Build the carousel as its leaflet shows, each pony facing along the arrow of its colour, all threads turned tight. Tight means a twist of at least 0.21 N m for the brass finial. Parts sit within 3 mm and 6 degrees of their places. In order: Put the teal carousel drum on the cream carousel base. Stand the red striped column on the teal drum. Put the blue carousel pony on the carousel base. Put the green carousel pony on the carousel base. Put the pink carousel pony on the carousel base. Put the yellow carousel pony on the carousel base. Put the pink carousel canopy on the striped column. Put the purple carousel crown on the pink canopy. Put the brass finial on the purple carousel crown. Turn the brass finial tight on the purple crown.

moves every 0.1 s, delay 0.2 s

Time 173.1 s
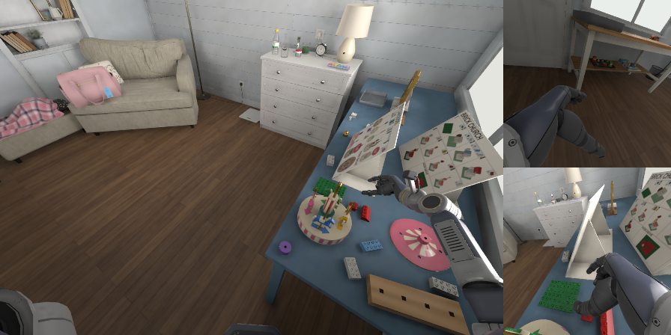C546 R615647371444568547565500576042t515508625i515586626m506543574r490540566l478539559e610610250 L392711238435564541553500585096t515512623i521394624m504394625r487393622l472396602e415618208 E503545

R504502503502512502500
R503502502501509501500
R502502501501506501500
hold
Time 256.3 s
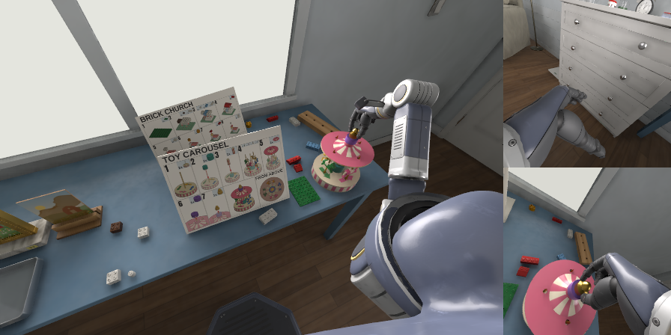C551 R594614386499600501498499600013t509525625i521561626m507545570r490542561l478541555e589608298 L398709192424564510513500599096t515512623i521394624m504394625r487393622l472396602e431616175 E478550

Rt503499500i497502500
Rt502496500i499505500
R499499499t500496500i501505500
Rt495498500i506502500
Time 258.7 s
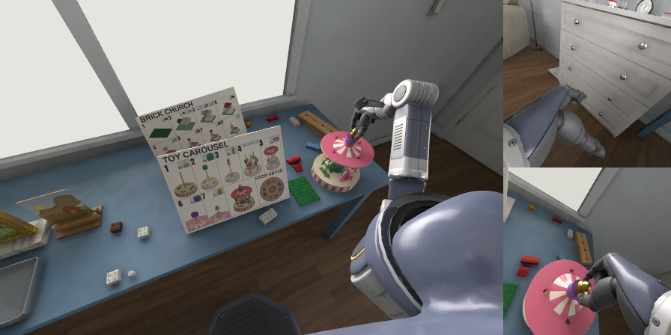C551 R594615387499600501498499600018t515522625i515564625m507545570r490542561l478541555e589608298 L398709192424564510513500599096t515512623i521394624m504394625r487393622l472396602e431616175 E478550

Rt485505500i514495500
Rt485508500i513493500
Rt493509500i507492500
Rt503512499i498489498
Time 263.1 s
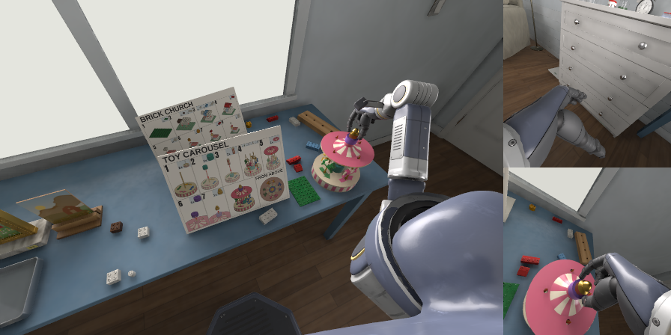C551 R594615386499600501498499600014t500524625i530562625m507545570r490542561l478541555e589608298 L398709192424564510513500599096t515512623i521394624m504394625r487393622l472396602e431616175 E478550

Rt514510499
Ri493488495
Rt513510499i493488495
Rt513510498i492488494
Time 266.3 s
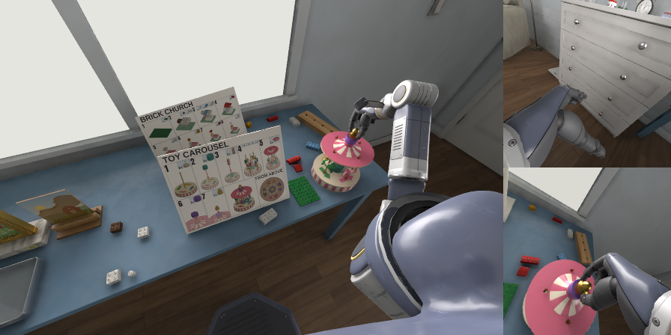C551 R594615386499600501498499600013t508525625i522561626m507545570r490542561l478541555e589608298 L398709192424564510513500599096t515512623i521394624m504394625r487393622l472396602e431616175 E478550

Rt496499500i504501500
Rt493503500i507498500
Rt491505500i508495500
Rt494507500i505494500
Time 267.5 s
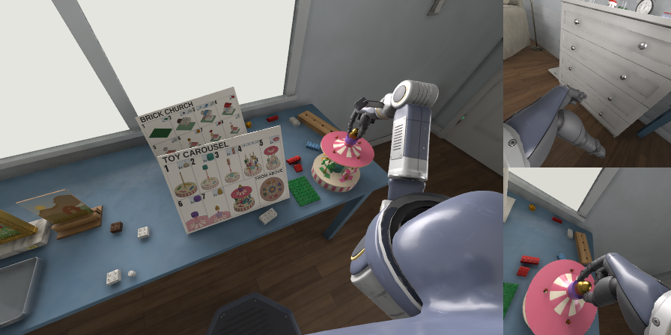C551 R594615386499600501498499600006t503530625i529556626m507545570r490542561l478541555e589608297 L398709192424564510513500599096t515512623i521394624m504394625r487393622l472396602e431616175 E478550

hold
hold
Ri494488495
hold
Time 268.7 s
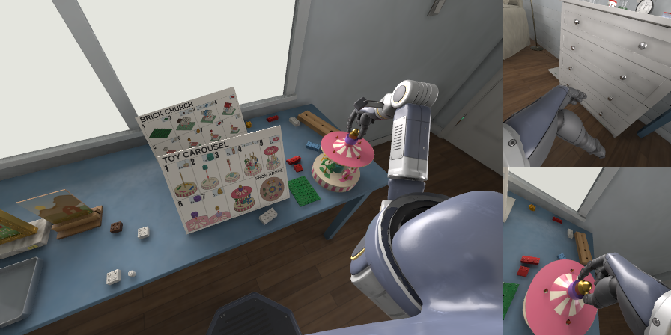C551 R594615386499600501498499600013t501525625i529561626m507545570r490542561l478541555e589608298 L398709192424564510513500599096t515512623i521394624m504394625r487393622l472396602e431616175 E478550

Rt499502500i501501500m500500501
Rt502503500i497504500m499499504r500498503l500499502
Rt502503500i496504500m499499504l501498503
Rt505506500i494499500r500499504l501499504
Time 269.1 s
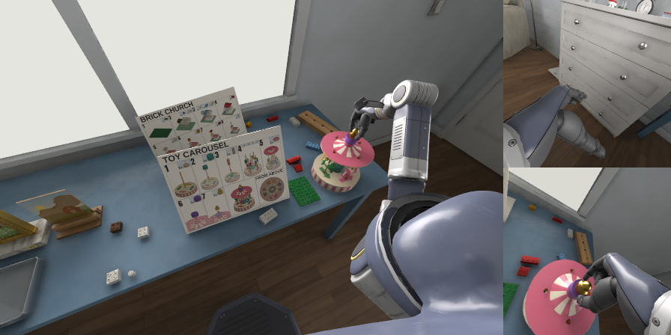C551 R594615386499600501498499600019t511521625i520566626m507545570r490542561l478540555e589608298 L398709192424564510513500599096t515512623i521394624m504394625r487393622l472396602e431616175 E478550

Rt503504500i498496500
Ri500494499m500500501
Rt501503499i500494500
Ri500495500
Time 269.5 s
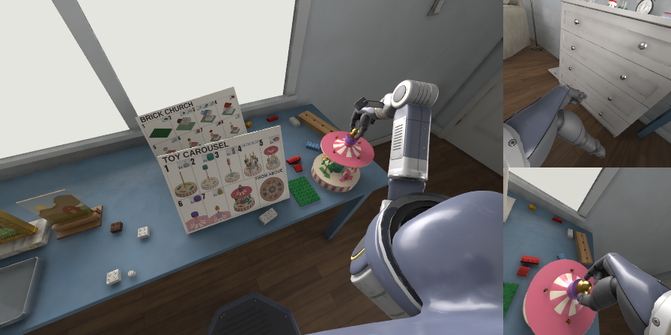C551 R594615386499600501498499600016t514524625i515567626m506543574r490541566l479539560e589608298 L398709192424564510513500599096t515512623i521394624m504394625r487393622l472396602e431616175 E478550

Rt501506499i500499500
Rt502511498i501496498m500500498r500500499l500500499
Rt502514497i501493497m500500497r500500497l500500497
hold
Rm500500497r500500497l501500497
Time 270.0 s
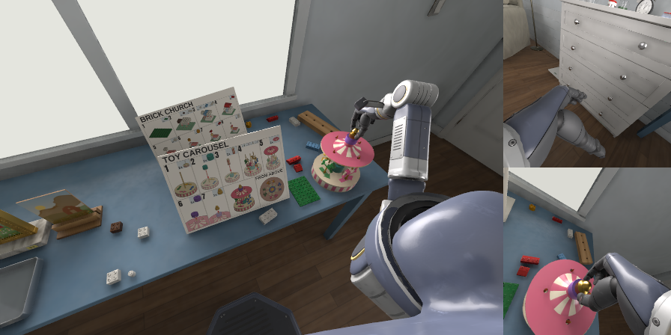C551 R594615386499600501498499600014t514524625i515564626m506544574r490541566l479539560e589608298 L398709192424564510513500599096t515512623i521394624m504394625r487393622l472396602e431616175 E478550

Rm500500497r500500497l501501498
Rm500500497l501501498
Rm500500497r500500497l500500498
hold
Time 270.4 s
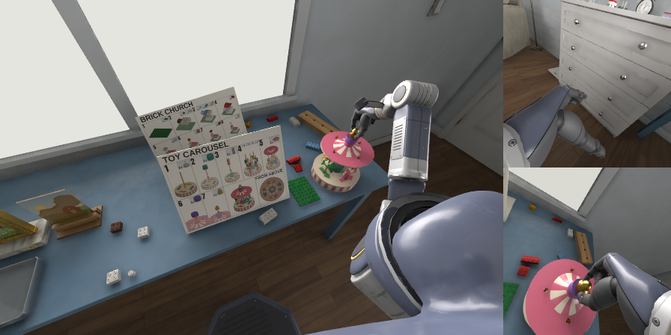C551 R594615386499600501498499600013t514526625i515564625m506544568r490541561l479540555e589608298 L398709192424564510513500599096t515512623i521394624m504394625r487393622l472396602e431616175 E478550

Rm500500497r500500497l500500498
hold
Rm500500497r500501498l500501498
hold
hold
Rt501511497m500501498r499501499l500501499
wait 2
Rr500501499
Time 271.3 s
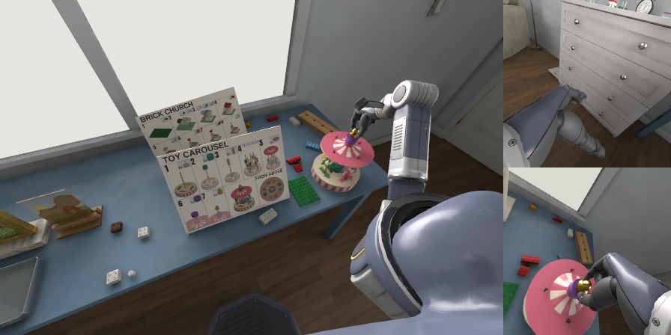C551 R594615386499600501498499600014t514525625i515564625m506544563r490542557l478541551e589608298 L398709192424564510513500599096t515512623i521394624m504394625r487393622l472396602e431616175 E478550

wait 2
Rt501505499i501495499m500500501r500499501l500500501
Rt500496500i500504500m500500502r500499502
Rt498496500i501505500m500500503r500499503l500499502
Rt493498500i506503500l501499502
Rt487503500i512498500m500500502r500500502l501499502
Rt485507500i515493500m500500502r500500502
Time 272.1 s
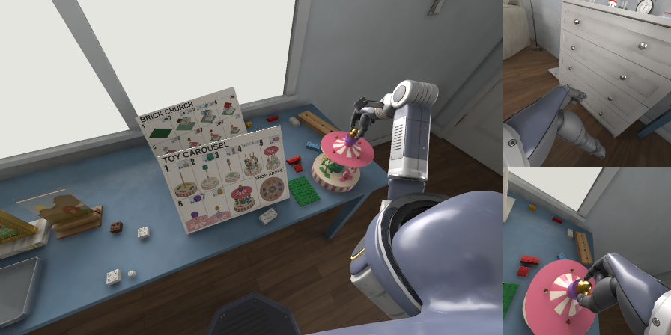C551 R594615386499600501498499600020t512522625i517568625m506545565r490541559l478541553e589608298 L398709192424564510513500599096t515512623i521394624m504394625r487393622l472396602e431616175 E478550

Rt489509500i510492500l500500501
Rt497509500i503492499m500500502l500500501
Rt505510499i497490498r500500501l500500501
Rt509510499i494490497
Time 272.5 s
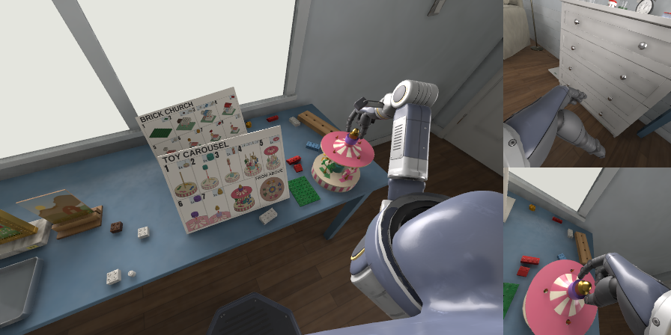C551 R594615386499600501498499600009t497528625i532561625m506545567r490541560l478540554e589608298 L398709192424564510513500599096t515512623i521394624m504394625r487393622l472396602e431616175 E478550

Rt509506500i495493498r500500501
Rt509505500i495494498l501500501
Rt509505500i494495498m500500501
Rt511505499
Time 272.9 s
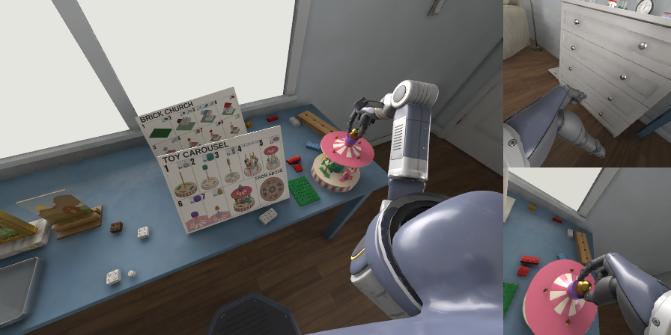C551 R594615386499600501498499600004t500532625i529557625m506545568r490541561l478540555e589608298 L398709192424564510513500599096t515512623i521394624m504394625r487393622l472396602e431616175 E478550

Rt512505499i494495497r500500501
Rt512507498i493495497
Rt512508498i493494497
Rt512509498i494493498
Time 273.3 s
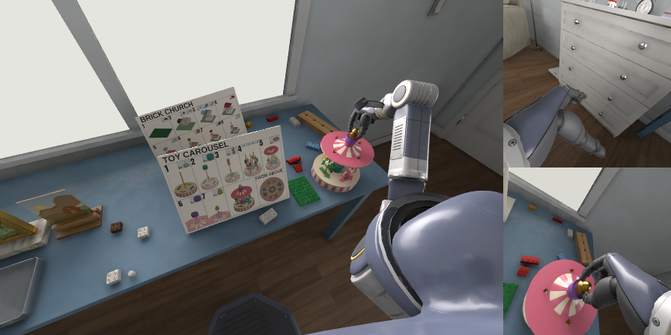C551 R594615386499600501498499600010t504527625i524560625m506545569r490541562l479540556e589608298 L398709192424564510513500599096t515512623i521394624m504394625r487393622l472396602e431616175 E478550

hold
Rt505500500i497502500
Rt503497500i499504500
Rt502497500i500505500
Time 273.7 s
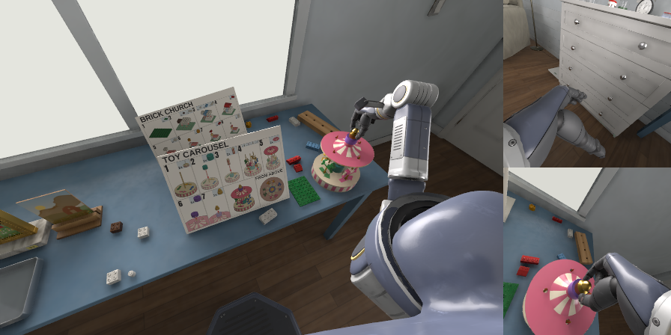C551 R594615386499600501498499600015t512524625i516563625m506545569r490541563l479540556e589608298 L398709192424564510513500599096t515512623i521394624m504394625r487393622l472396602e431616175 E478550

Rt497498500i504503500
Rt490502500i510500500
Rt485506500i514495500
Rt486509500i512492500
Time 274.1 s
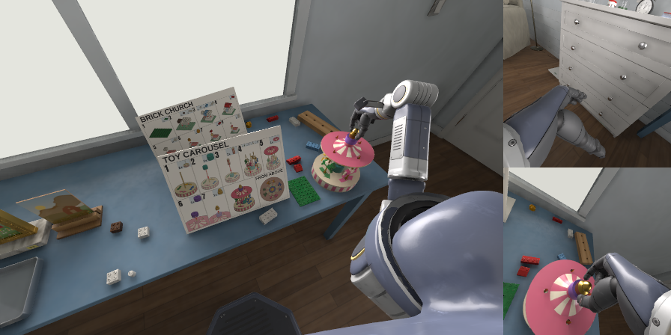C551 R594615386499600501498499600020t509521625i520567625m506545569r490541563l479540556e589608298 L398709192424564510513500599096t515512623i521394624m504394625r487393622l472396602e431616175 E478550

Rt494509499i506492499
Rt502510499i499491498
Rt508510499i494490497
Rt510507500i494492498
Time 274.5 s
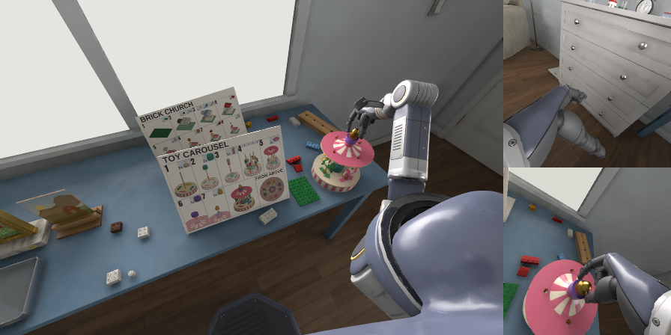C551 R594615386499600501498499600007t497530625i532559625m506545569r490541563l479540556e589608298 L398709192424564510513500599096t515512623i521394624m504394625r487393622l472396602e431616175 E478550

Rt509506500
Rt509505500i495494498
Rt510505499i494494497
Rt512505499i494495497
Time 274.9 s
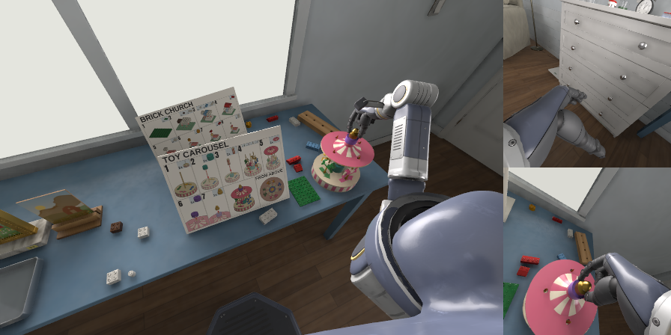C551 R594615386499600501498499600005t500531625i528557625m506545569r490541563l479540556e589608298 L398709192424564510513500599096t515512623i521394624m504394625r487393622l472396602e431616175 E478550

Rt512506498i493495497
Rt513508498i494494497
Rt512509498i494493497
Rt511510498i496492498
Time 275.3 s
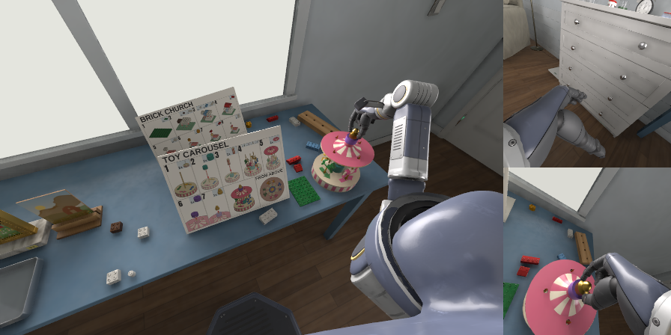C551 R594615386499600501498499600012t506526624i521561625m506545569r490541563l479540556e589608298 L398709192424564510513500599096t515512623i521394624m504394625r487393622l472396602e431616175 E478550

Rt505501500i496501500
Rt503499500i498503500
Rt502496500i499505500
Rt499497500i502504500
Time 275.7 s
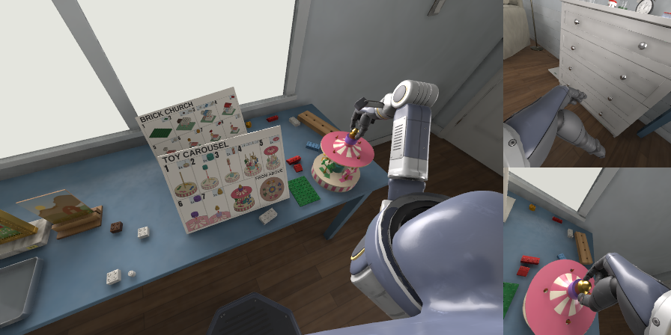C551 R594615386499600501498499600016t513523625i516564625m506545569r490541563l479540556e589608298 L398709192424564510513500599096t515512623i521394624m504394625r487393622l472396602e431616175 E478550

R500500499t493500500i508501500
R500500499t486504500i513496500
Rt485508500i514493500
Rt490509500i508492500
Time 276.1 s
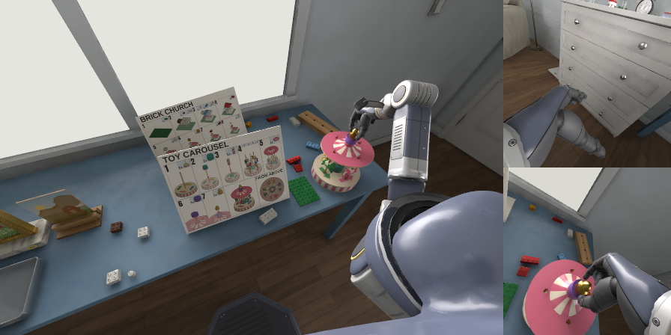C551 R594615386499600501498499600018t506522625i523566625m506545569r490541563l479540556e589608297 L398709192424564510513500599096t515512623i521394624m504394625r487393622l472396602e431616175 E478550

Rt499510499i502492499
Rt506511499i495490498
Rt509510499i494490497
Rt509506500i495493498
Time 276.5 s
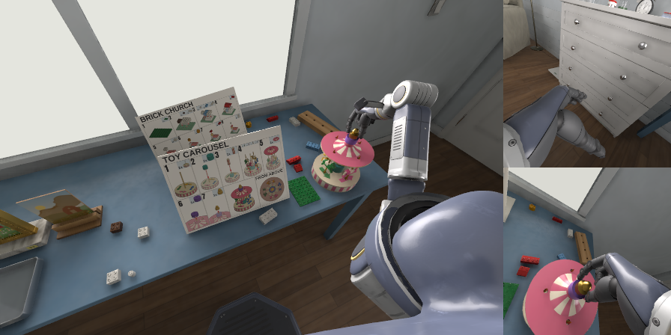C551 R594615386499600501498499600005t498532625i531558625m506545569r490541563l479540556e589608298 L398709192424564510513500599096t515512623i521394624m504394625r487393622l472396602e431616175 E478550

Rt509505500i495494498
Rt510505499i495494497
Rt511505499i494495497
Rt512505499i493495497
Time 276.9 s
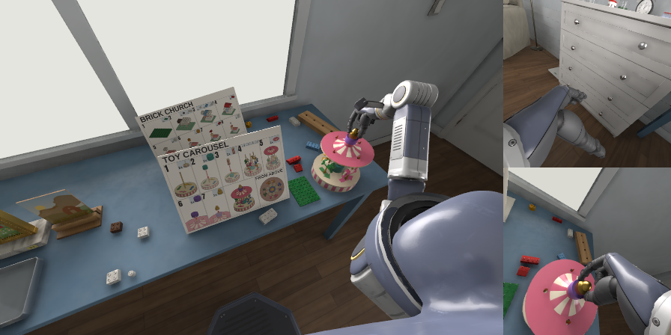C551 R594615386499600501498499600005t500531625i528557625m506545569r490541563l479540556e589608297 L398709192424564510513500599096t515512623i521394624m504394625r487393622l472396602e431616175 E478550

Rt513506498i493495497
Rt512508498i493494497
Rt512510498i495493497
Ri497492498
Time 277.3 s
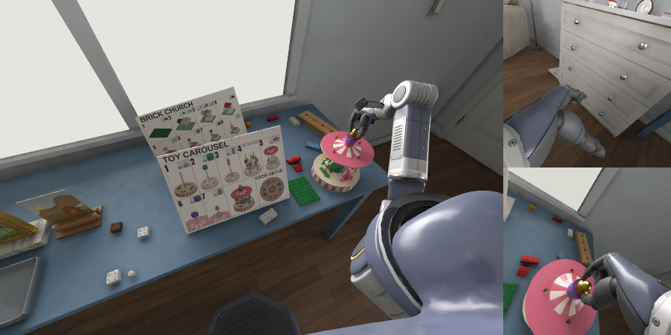C551 R594615386499600501498499600012t506526625i521562625m506545569r490541563l479540556e589608297 L398709192424564510513500599096t515512623i521394624m504394625r487393622l472396602e431616175 E478550

Rt505500500i498502500
Rt503497499i499505500
Rt501496500i500505500
Rt496499500i505503500
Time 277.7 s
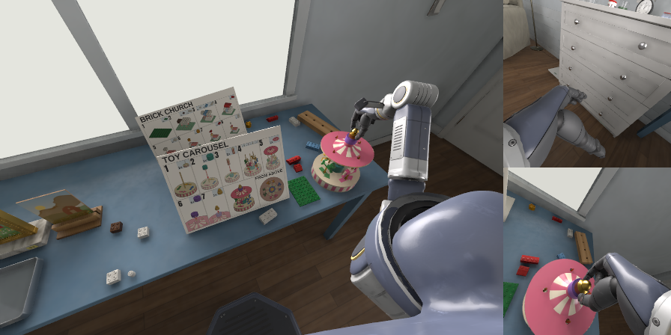C551 R594615386499600501498499600016t512523625i516564625m506545569r490541563l479540556e589608297 L398709192424564510513500599096t515512623i521394624m504394625r487393622l472396602e431616175 E478550

Rt488503500i511498500
Rt484507500i514493500
Rt487508500i512492500
Rt496509500i505492500
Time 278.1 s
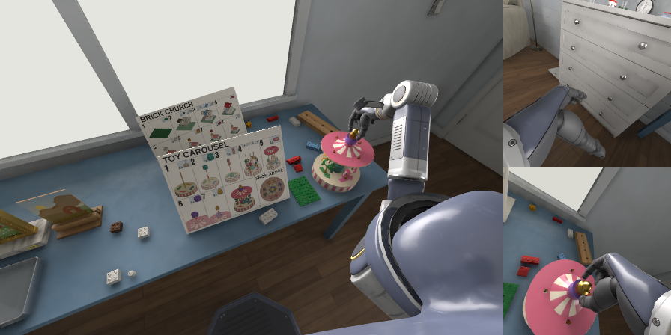C551 R594615386499600501498499600016t503523625i527565625m506545569r490541563l479540556e589608298 L398709192424564510513500599096t515512623i521394624m504394625r487393622l472396602e431616175 E478550

Rt504510499i497491498
Rt508511499i493489497
Rt509507500i494492498
Rt509506500i495493498
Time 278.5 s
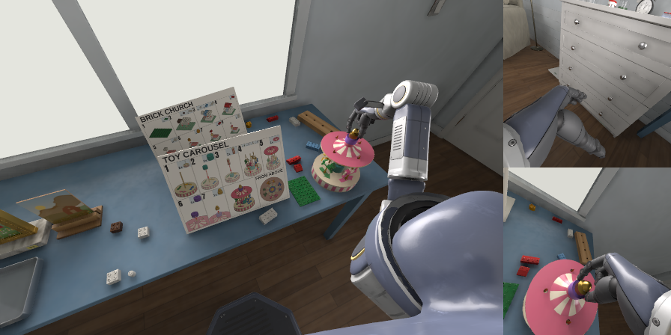C551 R594615386499600501498499600004t499532624i530557625m506545569r490541563l479540556e589608297 L398709192424564510513500599096t515512623i521394624m504394625r487393622l472396602e431616175 E478550

Rt510505500i495494498
Rt510505499i494494497
Rt512506499i494495497
Rt512507498i493494496
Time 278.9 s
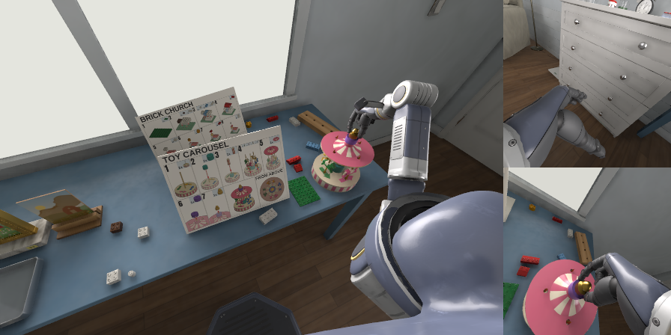C551 R594615386499600501498499600007t501529625i527559626m506545569r490541563l479540556e589608297 L398709192424564510513500599096t515512623i521394624m504394625r487393622l472396602e431616175 E478550

Rt513508498i493494497
Rt512509498i494493497
Rt511510498i496492498
Rt506500500i497501500
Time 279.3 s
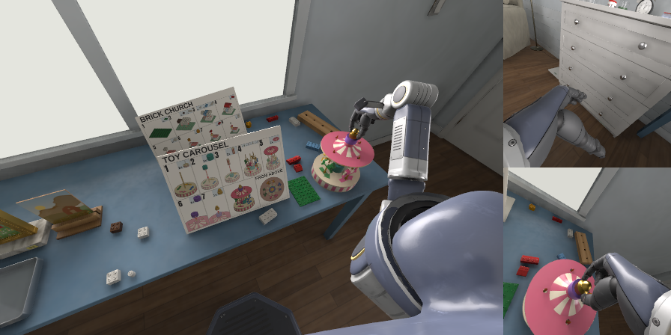C551 R594615386499600501498499600013t509525625i518563625m506545569r490541563l479540556e589608297 L398709192424564510513500599096t515512623i521394624m504394625r487393622l472396602e431616175 E478550

Rt504497500i499504500
Rt502496500i499505500
Rt499497500i503503500
Rt492501500i509500500
